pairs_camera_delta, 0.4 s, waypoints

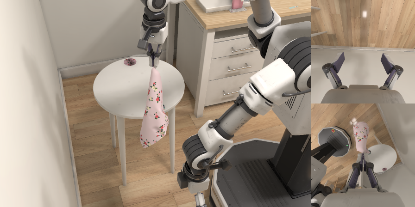R -4 -134 1031, 0 72 69, -96 -20 21, 1. L 107 276 953, 0 72 69, 29 66 -69, 96. Camera 1662, 0 -72 -70

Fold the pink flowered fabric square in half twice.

R: position x=+0 y=+0 z=+0 rotation rx=+0.1 ry=-4.6 rz=-4.5 grip=+1 | L: position x=+2 y=-1 z=+9 rotation rx=+2.5 ry=-1.4 rz=-3.5 grip=-36
